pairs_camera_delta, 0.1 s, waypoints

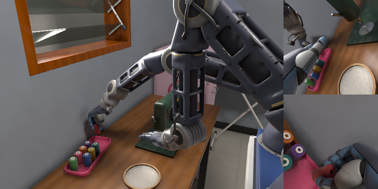R -208 151 995, 0 93 36, -97 -9 23, 20, tips 12 22 104, 17 55 105, 3 55 105, -10 50 103. L 61 207 756, -10 85 52, 51 50 -70, 25, tips 47 -87 62, 22 -120 81, 3 -129 86, -15 -122 82. Camera 608, 0 -93 -36

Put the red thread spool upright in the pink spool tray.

R: position x=+0 y=+18 z=+8 rotation rx=-0.4 ry=+0.2 rz=-0.2 grip=-14 thumb thumb_x=+0 thumb_y=+10 thumb_z=-3 index index_x=+0 index_y=-5 index_z=-2 middle middle_x=+0 middle_y=-4 middle_z=-1 ring ring_x=+0 ring_y=+0 ring_z=+0 | L: position x=+0 y=+0 z=+1 rotation rx=-0.4 ry=-0.2 rz=-0.3 grip=+1 thumb thumb_x=+0 thumb_y=+0 thumb_z=+0 index index_x=+0 index_y=+0 index_z=+0 ring ring_x=+0 ring_y=+0 ring_z=-1
